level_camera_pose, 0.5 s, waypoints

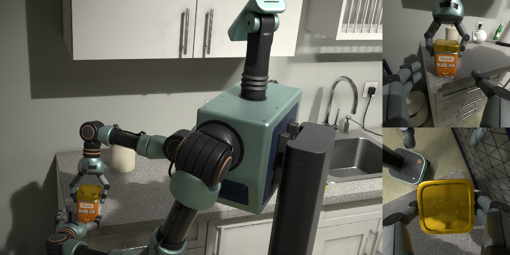R -292 867 1412, -1 96 -28, -100 1 4, 71, tips 0 -44 145, 12 44 146, -12 44 146. L -297 867 1299, 5 18 98, 100 0 -5, 98, tips 0 58 145, 12 -57 147, -12 -57 147. Camera 950, 3 38 93, 100 -7 0
R427717603499596472400501504071t500500500i500500500m500500500 L426717575505518598600500495098t500500500i500500500m500500500

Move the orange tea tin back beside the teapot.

R427717603499596472400501504053t500529494i500474496m500474496 L426716573505518598600500495098
